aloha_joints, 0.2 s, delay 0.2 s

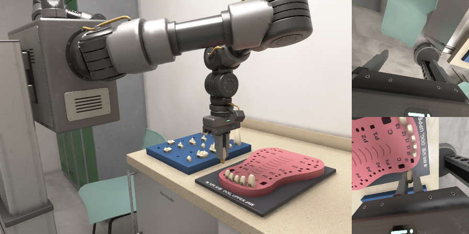R joints 106 54 -119 136 -72 -5 83, 372 -336 95, 0 0 -100, -100 7 0, 14. L joints -23 130 19 118 -63 28 140, 413 457 268, 0 0 -100, 0 -100 0, 110. Torso joints 811. Base. Camera -233 -853 400, 62 75 -23, 76 -65 -5
[-0.395, 2.273, 0.331, 2.062, -1.103, 0.480, 2.435, 1.00, 1.848, 0.935, -2.082, 2.366, -1.254, -0.086, 1.441, 0.12, 0.811, 0.000, 0.000, 0.000]

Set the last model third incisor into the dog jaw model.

[-0.396, 2.273, 0.331, 2.062, -1.103, 0.479, 2.436, 1.00, 1.806, 1.003, -2.104, 2.365, -1.248, -0.146, 1.371, 0.00, 0.811, 0.000, 0.000, 0.000]
